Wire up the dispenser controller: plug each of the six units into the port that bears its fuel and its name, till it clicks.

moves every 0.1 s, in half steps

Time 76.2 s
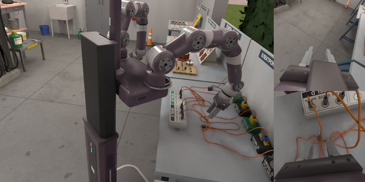C529 R610663489464593506516500599044e598549476 L494639632477557579596500528044e503537579

R467504481
R460510477
R459520479502498502500
R466532487
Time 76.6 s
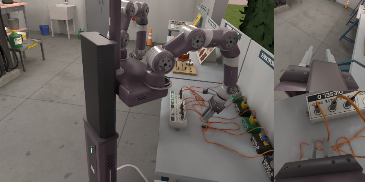C529 R602666485463593506515499599027e597549474 L494639632477557579596500528044e503537579

R477544493500498502500
R486550499
R492548507500498500500
R496538518
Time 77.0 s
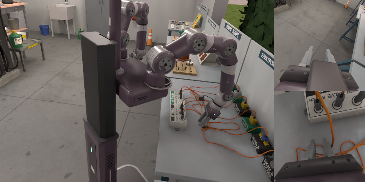C529 R600676485462592505514500599027e598558475 L494639632477557579596500528044e503537579

R500526527
R502514527
R501504523
R501508513
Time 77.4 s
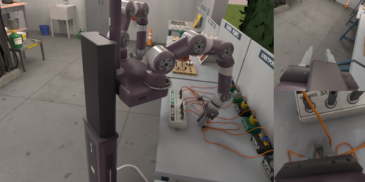C529 R600680491462592505514500599027e598562480 L494639632477557579596500528044e503537579

R500514502
R498516498
R500514498
R511508498
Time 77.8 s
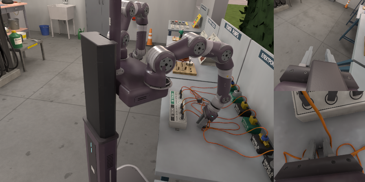C529 R601684491462592505514500599027e598566480 L494639632477557579596500528044e503537579

R521502496
R530498494
R530498494
R528498496
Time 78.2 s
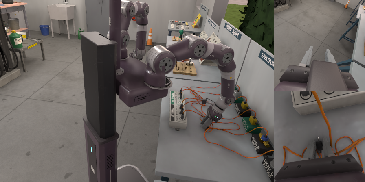C529 R607684490462592506514500599027e600568478 L494639632477557579596500528044e503537579

R522498494
R513498497
hold
hold
hold
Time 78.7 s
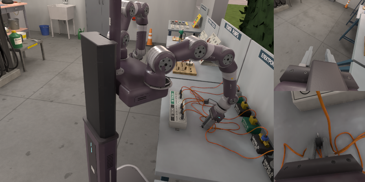C529 R610684490462592506514500599027e600570477 L494639632477557579596500528044e503537579

hold
R498498498500500500490
R498498498500500500490
R498500500500500500479
hold
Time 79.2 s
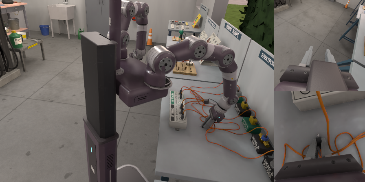C529 R610684490462592505514500599017e600570477 L494639632477557579596500528044e503537579

hold
hold
R498478502500500498500
R499456504501500496500
R497438512502502490500
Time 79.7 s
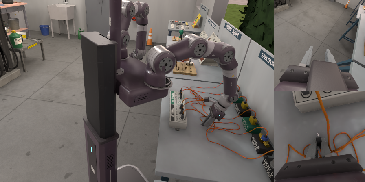C529 R610680490464593506514499599017e600565478 L494639632477557579596500528044e503537579

R495426522501502484500
R492414537503502474500
R489408553504502464500
R482410566505502456500
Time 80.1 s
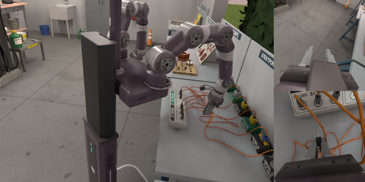C529 R609662498484598508515494599017e591542482 L494639632477557579596500528044e503537579

R478416575510502451500e420406540 Le500500498
R472426582515500450500
R468436583517498450500
R463450578515496450500
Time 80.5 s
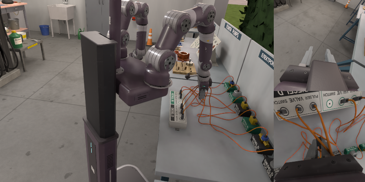C529 R603646516522596517510480597017e568526489 L494639632477557578596500528044e503537579

R459460575511496447500
R461474569501498447500
R463486558491504449500
R466496544482508451500
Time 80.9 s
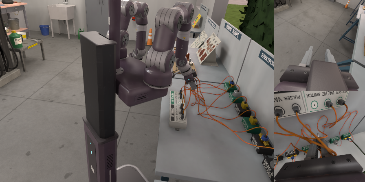C529 R595640530553582519501477597017e550528501 L494639632477557579596500528044e503537579

R466506534478512452500
R464518523477518454500
R464528517479522455500
R467542511483520457500
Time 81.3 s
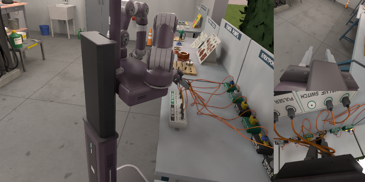C529 R588643537580560499507493600017e535545520 L494639632477558578596500528044e503537579

R470554506486516462500
R480558500491508476500
R488556497497502487500
R495544497
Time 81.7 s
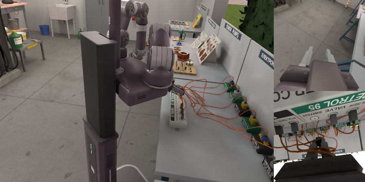C529 R582656539592537485517500599017e527569527 L494639632477558578596500528044e503537579

R497530495
R498514498
hold
hold
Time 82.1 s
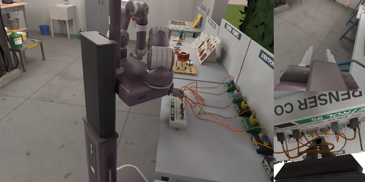C529 R582660539592537485516500599017e527573527 L494639632477558578596500528044e503537579

hold
hold
hold
hold
